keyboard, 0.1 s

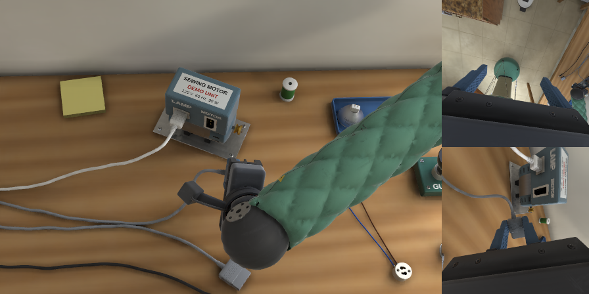R 74 866 411, -8 68 73, 10 -72 69, 29. L -97 392 -301, 0 100 0, -7 0 100, 110. Camera 954, 6 88 47, 100 -6 0

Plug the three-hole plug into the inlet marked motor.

R> a6 r2 i5 q5 x29
